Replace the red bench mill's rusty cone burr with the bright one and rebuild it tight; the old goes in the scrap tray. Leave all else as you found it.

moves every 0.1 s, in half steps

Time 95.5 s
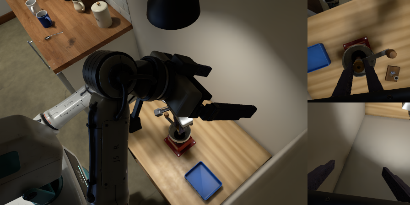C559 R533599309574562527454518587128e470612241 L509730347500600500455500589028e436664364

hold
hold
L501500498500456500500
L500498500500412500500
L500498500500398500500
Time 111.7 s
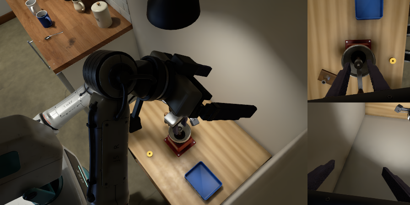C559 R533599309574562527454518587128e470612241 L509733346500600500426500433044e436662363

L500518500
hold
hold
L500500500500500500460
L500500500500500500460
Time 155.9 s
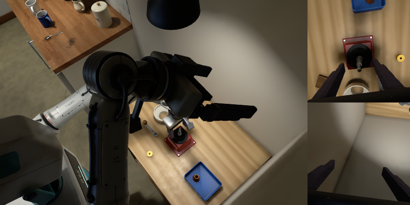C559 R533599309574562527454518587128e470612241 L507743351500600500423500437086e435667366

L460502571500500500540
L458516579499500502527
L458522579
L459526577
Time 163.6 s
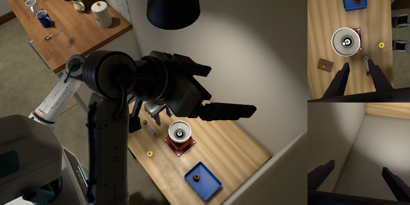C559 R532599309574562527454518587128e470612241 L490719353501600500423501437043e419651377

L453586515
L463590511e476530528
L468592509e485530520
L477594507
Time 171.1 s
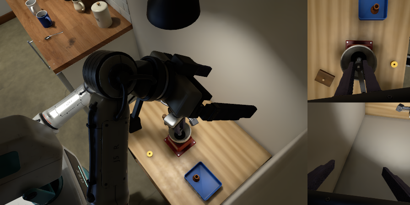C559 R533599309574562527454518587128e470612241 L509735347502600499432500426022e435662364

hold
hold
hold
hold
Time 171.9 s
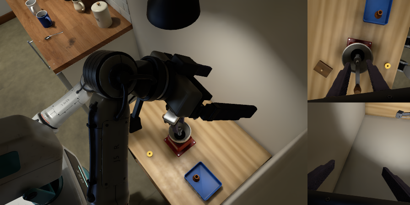C559 R533599309574562527454518587128e470612241 L507723346501600499448499415042e434657364

L459436483502464501500
L432484470502464501500
L422532467499462502500
L429564471497462501500
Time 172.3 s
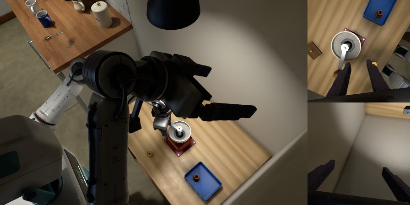C559 R532599309574562527454518587128e470612241 L493722340502600500474500403042e425650370

L439582474499464502500e477506526
L443588474499464502500e486508519
L447588475499462502500
L450590478499462502500
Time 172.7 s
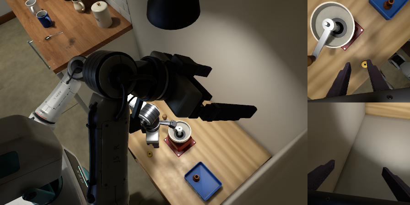C559 R533599309574562527454518587128e470612241 L481742335501600500502500400042e421652375

L454592481499464502500
L457594482499464502500
L465584485500462500500
L475570488500462500500
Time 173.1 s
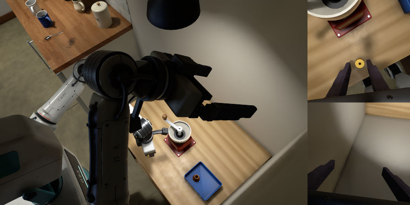C559 R533599309574562527454518587128e470612241 L472761331500600500530500405042e423658376

L485546493500474500500
L494518498500488500500
hold
hold
hold
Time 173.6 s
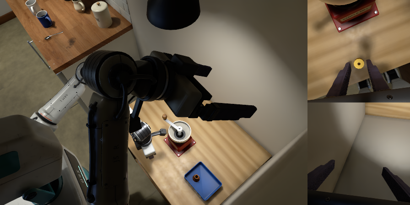C559 R533599309574562527454518587128e470612241 L471765331500600500538500408042e424660376

L500502500
L500516500
L498532499e510514495
L498530499e508510496
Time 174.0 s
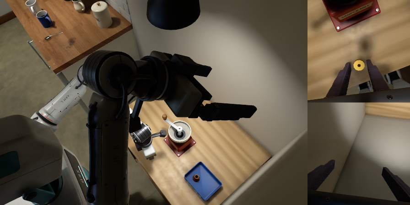C559 R533599309574562527454518587128e470612241 L471770331500600500538500408042e425662376

L501520498e505508497
L500510500e503504499
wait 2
L500500500500500500460
L500500500500500500460
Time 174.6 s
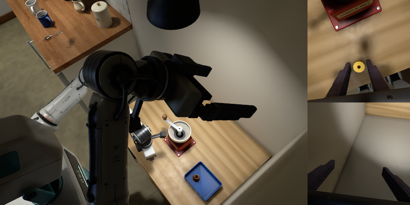C559 R533599309574562527454518587128e470612241 L471772331500600500538500408042e426663375

L500500500500500500460
hold
L500500500500500500470
hold
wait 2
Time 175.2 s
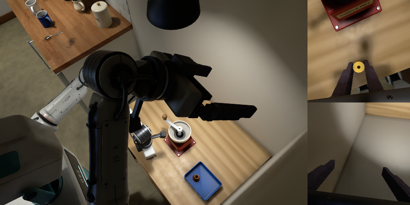C559 R533599309574562527454518587128e470612241 L471772331500600500538500408028e426663375

L500480500
L500460500500498500500
L502446501500486500500
L502440501500472500500
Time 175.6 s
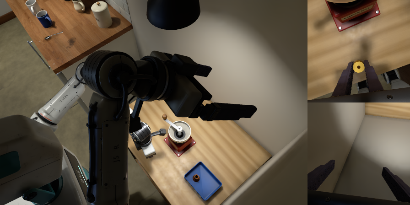C559 R533599309574562527454518587128e470612241 L471764331500600500542500409028e424659376

L506432502500466500500
L508426502500464500500
L513424504499464502500
L518426508499466502500
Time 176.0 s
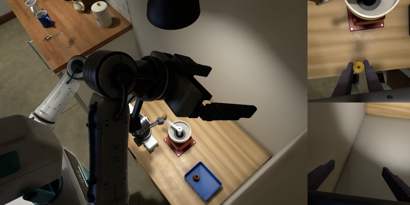C559 R532599309574562527454518587128e470612241 L473748331500600500565500424028e420651376

L524428510500466500500
L529430514500464500500e492466485
L537436516500464500500
L546442519500466500500
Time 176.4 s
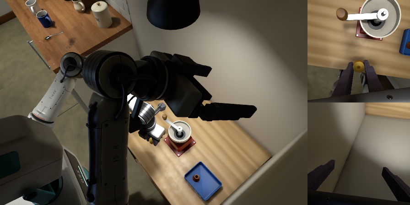C559 R532599309574562527454518587128e470612241 L479733334500600500583500445028e418644373

L554450521500466500500
L559458525500466500500
L565472527500466500500
L569484528503464499500
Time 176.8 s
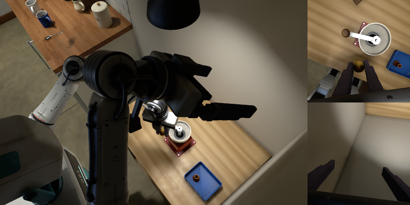C559 R532599309574562527454518587128e470612241 L492724339499600499595500468028e424644367

L571494529503464499500
L568504530501466498500
L557514526501466498500
L542518520501468498500
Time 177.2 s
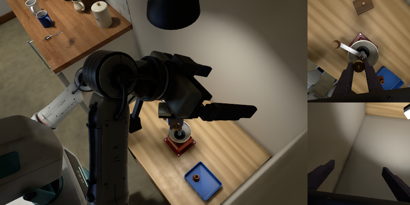C559 R533599309574562526454518587128e470612241 L506724345499600499600501495028e433650360

L522512509503480499500
hold
hold
hold
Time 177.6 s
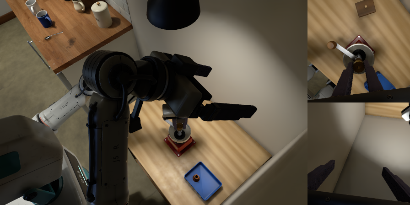C559 R532599309574562527454518587128e470612241 L509726346500600501600500504028e435652358

hold
hold
L500504500
L500508500
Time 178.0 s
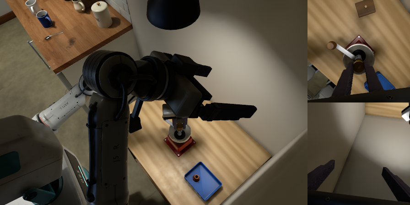C559 R533599309574562527454518587128e470612241 L509726346500600500600500504028e435652358

L500514500
L500516500
L500514500
L500510500
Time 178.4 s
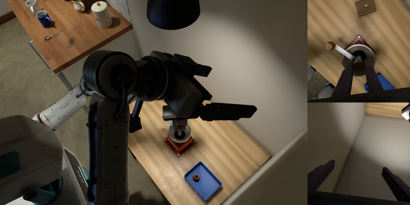C559 R533599309574562527454518587128e470612241 L509729347500600500600500504028e436653358

L500506500
hold
hold
L502502501498544499500
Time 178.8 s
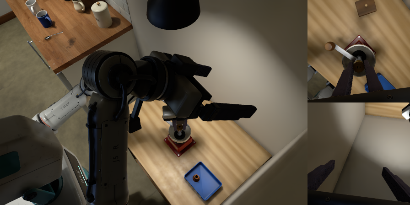C559 R532599309574562527454518587128e470612241 L509730347500600500600500499028e436653358

L502502501500588500500
L502502501500604500500
L502502501500606500500
L502502501500608500500
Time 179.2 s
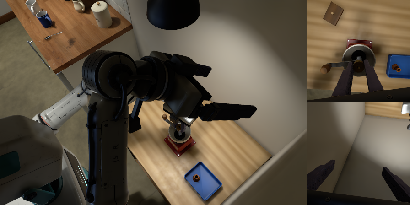C559 R532599309574562527454518587128e470612241 L509730347500600500570500429028e436656360

L502502501500608500500e501506504
L502502501500606500500
L502502501500606500500
L502502501500606500500
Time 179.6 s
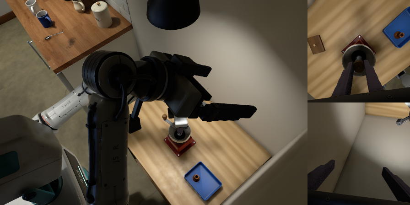C559 R532599309574562527454518587128e470612240 L509730347500600500496500400028e436658361

L502502501500606500500
L502502501500606500500
L502502501500606500500
L502502501500604500500
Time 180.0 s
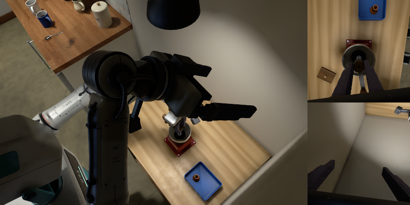C559 R532599309574562527454518587128e470612241 L509730347500600500425500433028e436660362

L502502501500604500500
L502502501500606500500
L502502501500606500500e500504500
L502502501500606500500
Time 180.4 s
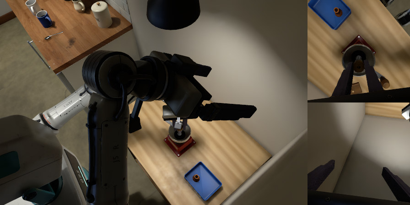C559 R532599309574562527454518587128e470612241 L509730347500600500400500507028e436662363

L502502501500606500500
L502502501500606500500
L502502501500606500500
L500502500500606500500
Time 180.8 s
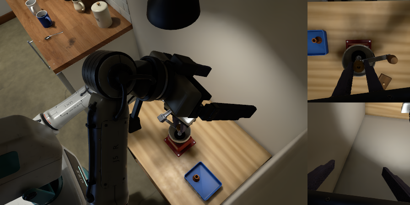C559 R532599309574562527454518587128e470612241 L509730347500600500436500577028e436664363

L500502500500606500500
L500502500500606500500
L502502501500598500500
L502502501500562500500
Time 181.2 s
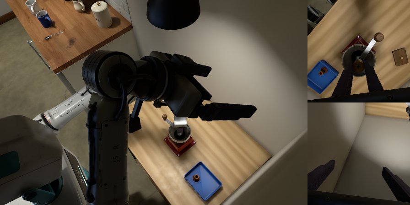C559 R532599309574562527454518587128e470612241 L509730347500600500505500600028e436665364

hold
hold
hold
L500500500500500500500
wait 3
L500502500500498500510
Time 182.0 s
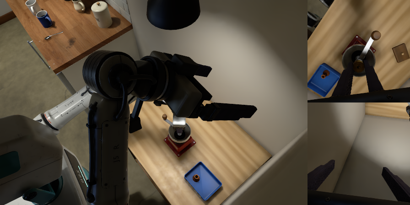C559 R533599309574562527454518587128e470612241 L509730347500600500509500600028e436665364

L500502500500492500500
L500502500500476500500
L502502501500456500500
L502500501500428500500
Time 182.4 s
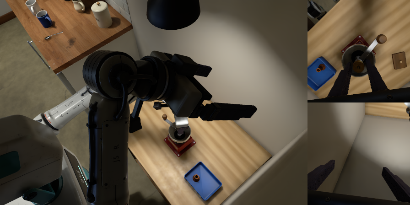C559 R533599309574562527454518587128e470612241 L509730347500600500483500599038e436665364

L500498500500406500500
L498498499500396500500
L500500500500394500500
L500500500500394500500
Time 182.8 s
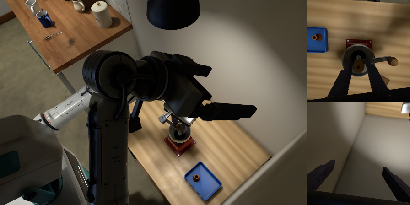C559 R533599309574562527454518587128e470612241 L509730347500600500418500558038e436664363

L501500498500394500500
L500500500500394500500
L500500500501394498500e498488499
L500500500501394498500
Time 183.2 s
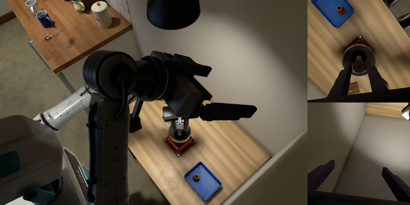C559 R533599309574562527454518587128e470612241 L509730347500600501402500481038e436663363

L500500500500394500500
L500500500498394499500
L500500500500394500500
L500498500500394500500
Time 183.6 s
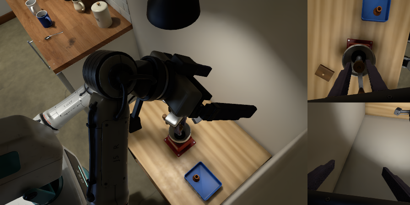C559 R533599309574562527454518587128e470612241 L509730347500600500446500416038e436662363

L500498500500394500500
L500500500500394500500e499486496
L500502500500394500500
L500500500500396500500
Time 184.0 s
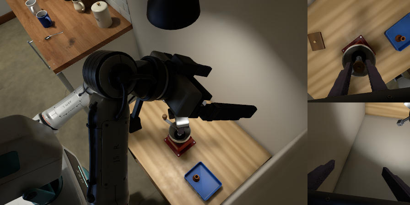C559 R533599309574562527454518587128e470612241 L509730347500600500524500403038e436659362

L500500500500396500500
L501500498500394500500
L500500500500394500500
L500498500500394500500
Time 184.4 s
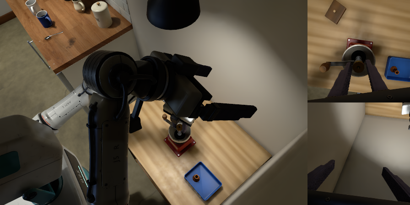C559 R533599309574562527454518587128e470612241 L509730347500600500587500450038e436657361

L500498500500394500500
L500500500500394500500
L500500500500394500500e501484490
L500500500500394500500
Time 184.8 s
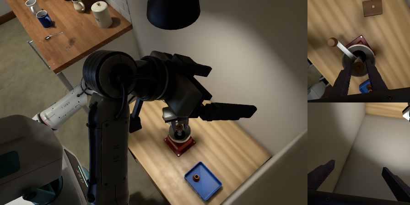C559 R533599309574562527454518587128e470612241 L509730347500600500596500529038e436655360

L500498500500398500462
L498500499500416500500
L500500500500440500500
L500500500500468500500
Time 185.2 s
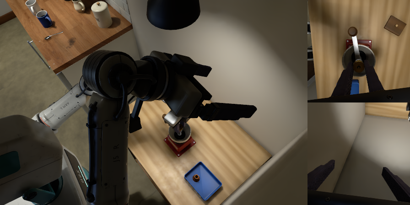C559 R532599309574562527454518587128e470612241 L509730347500600500566500575029e435652358

hold
hold
hold
hold
L500500500500544500500
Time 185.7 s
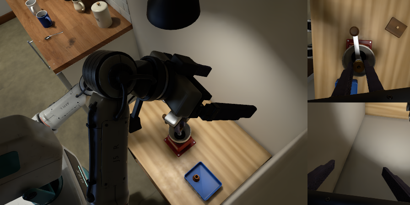C559 R532599309574562527454518587128e470612241 L509730347500600500568500573029e435652358

L500500500500590500500
L500500500500606500500
L500500500500606500500
L500500500500606500500
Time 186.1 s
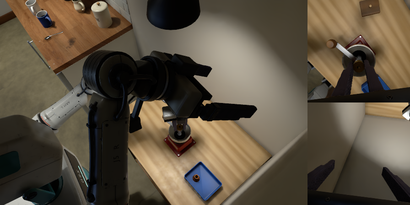C559 R533599309574562527454518587128e470612241 L509730347500600500600500503029e435655360

L500500500500608500500
L500500500500608500500
L500500500500606500500
L500500500500606500500
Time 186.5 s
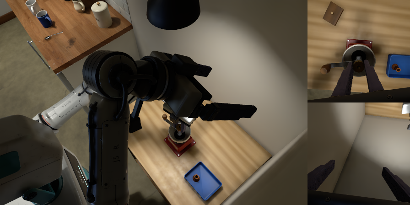C559 R533599309574562527454518587128e470612241 L509730347500600500570500429029e435658362

L500500500500606500500e502504501
L500500500500606500500
L500500500500608500500
L500500500500608500500
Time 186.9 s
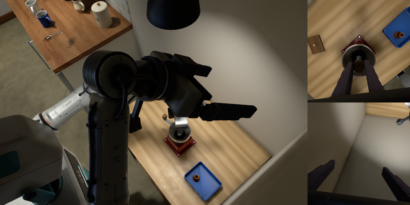C559 R533599309574562527454518587128e470612241 L509730347500600500496500400029e436660362

L500500500500606500500
L500500500500606500500
L500500500500606500500
L500500500500608500500
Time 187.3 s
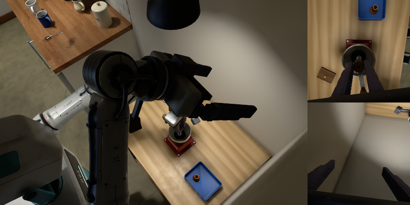C559 R533599309574562527454518587128e470612241 L509730347500600500425500434029e436662363

L500500500500608500500
L500500500501606498500
L502500501500606500500
L502500501500606500500
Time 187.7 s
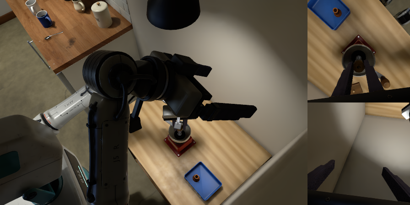C559 R532599309574562527454518587128e470612241 L509730347500600500400500509029e436664363

L502500501500606500500e498500499
L500500500500608500500
L500500500500608500500
L500500500500606500500
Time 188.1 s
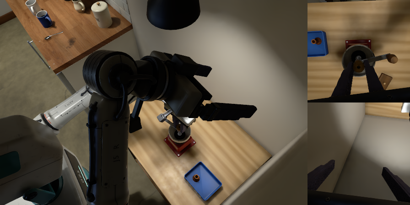C559 R533599309574562527454518587128e470612241 L509730347500600500438500579029e436664363

L502500501500606500500
L502500501500608500500
L502500501500600500500
L500500500500562500500
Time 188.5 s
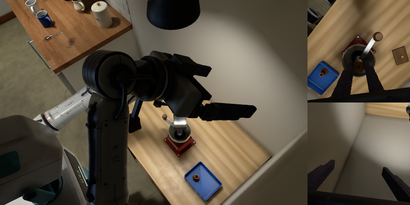C559 R532599309574562527454518587128e470612241 L509730347500600500508500600029e436666364

hold
hold
hold
L502500501500498500510
L502500501500494500500
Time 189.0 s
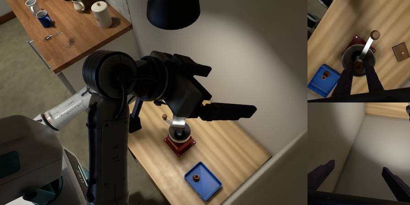C559 R532599309574562527454518587128e470612241 L509730347500600500511500599029e436666364

L502500501500476500500
L502500501500456500500
L501500498500428500500
L499500497500406500500
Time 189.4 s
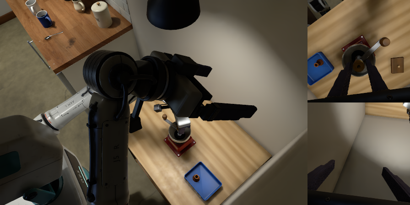C559 R533599309574562527454518587128e470612241 L509730347500600500469500595039e436666363

L498500499500398500500e498488499
L500500500500396500500
L500500500500394500500
L500500500500394500500
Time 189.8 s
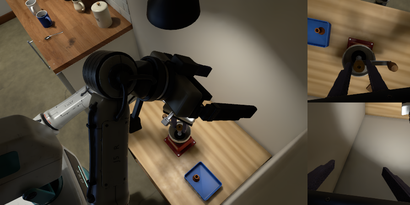C559 R533599309574562527454518587128e470612241 L509730347500600500410499544039e436664363

L500500500501394498500
L500500500501394498500
L500500500498394499500
L500500500498396499500
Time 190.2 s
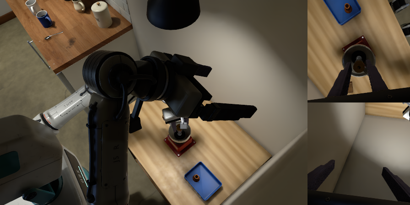C559 R533599309574562527454518587128e470612241 L509730346500600500406500465039e436663363

L499500502500396500500
L500500500500394500500
L500500500500394500500e500484494
L500500500500394500500
